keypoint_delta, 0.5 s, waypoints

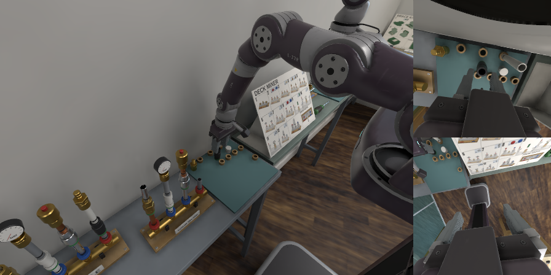R 374 294 638, 0 100 0, 72 0 69, 94. L 57 592 634, -8 99 9, 72 0 69, 40. Base. Camera 677, 1 65 76, 100 -1 0

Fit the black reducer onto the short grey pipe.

R500500500 L500520500499501500499501500 B500500500
